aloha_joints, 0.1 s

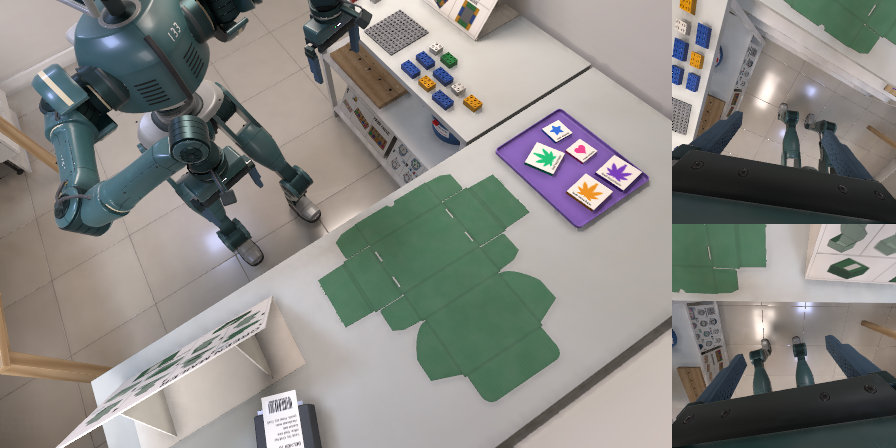R joints 90 24 -65 84 -93 115 -121, 499 -113 1079, 0 0 -100, 0 -100 0, 110. L joints 100 54 -71 101 102 -115 51, 428 274 1121, 0 0 -100, 0 -100 0, 110. Torso joints 381. Base. Camera 1005 -183 1765, -40 22 -89, 71 69 -14
[1.754, 0.947, -1.245, 1.764, 1.784, -2.011, 0.883, 1.00, 1.567, 0.414, -1.137, 1.458, -1.626, 1.999, -2.111, 1.00, 0.381, 0.000, 0.000, 0.000]

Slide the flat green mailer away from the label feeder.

[1.753, 0.947, -1.245, 1.763, 1.784, -2.011, 0.883, 1.00, 1.567, 0.414, -1.138, 1.456, -1.627, 1.999, -2.112, 1.00, 0.381, 0.020, 0.032, -0.027]
